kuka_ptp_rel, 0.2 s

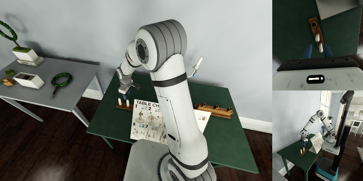R joints -42 34 110 0 35 -36, 437 336 925, 1 1 -100, -98 21 -1, 39. Torso joints 545. Base. Head 13 52. Camera -3 167 1570, 60 14 -78, 23 -97 0

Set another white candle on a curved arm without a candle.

PTP_REL {A1 0.02, A2 1.76, A3 0.28, A4 -0.03, A5 -2.00, A6 -0.51}
